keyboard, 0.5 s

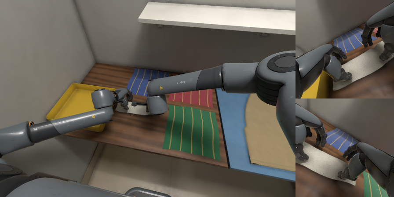R 6 581 435, -17 98 13, 17 -10 98, 50, tips 17 14 123, 27 80 125, 6 80 124, -13 40 67. L -108 583 451, 23 97 7, -15 10 -98, 50, tips 17 -14 124, 27 -80 125, 6 -80 125, -13 -40 66. Base. Head 11 50. Camera 627, 0 77 64, 100 0 0

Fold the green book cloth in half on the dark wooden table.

R> r19 L> r17 s1
